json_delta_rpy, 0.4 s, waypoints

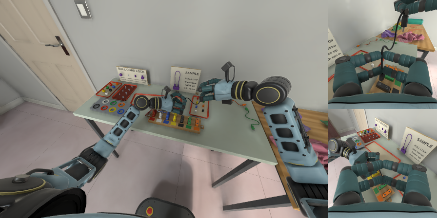R 541 -44 242, 51 74 -44, 82 -58 -1, 0, tips 19 -3 109, 19 6 110, -19 6 108, -19 -5 109. L 552 -2 148, 39 -91 -14, -92 -40 0, 0, tips 19 7 110, 19 -9 110, -19 -7 109, -19 7 109. Base. Camera 131 18 512, 69 16 -71, 22 -97 0

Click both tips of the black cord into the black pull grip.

{"right": {"position": {"x": 2.7, "y": -17.7, "z": -76.0}, "rotation": {"roll": 7.8, "pitch": -5.9, "yaw": 2.8}, "thumb": {"thumb_x": 0.0, "thumb_y": 12.9, "thumb_z": -11.7}, "index": {"index_x": 0.0, "index_y": -20.0, "index_z": -20.5}, "middle": {"middle_x": 0.0, "middle_y": -17.4, "middle_z": -16.5}, "ring": {"ring_x": 0.0, "ring_y": 17.9, "ring_z": -17.5}}, "left": {"position": {"x": 10.1, "y": -7.6, "z": -1.9}, "rotation": {"roll": 4.4, "pitch": 1.9, "yaw": 0.9}, "thumb": {"thumb_x": 0.0, "thumb_y": -8.3, "thumb_z": -5.5}, "index": {"index_x": 0.0, "index_y": 11.5, "index_z": -8.4}, "middle": {"middle_x": 0.0, "middle_y": 9.3, "middle_z": -7.2}, "ring": {"ring_x": 0.0, "ring_y": -10.2, "ring_z": -7.3}}, "base": {"forward": 0.0, "left": 0.1, "turn_left": 0.0}}
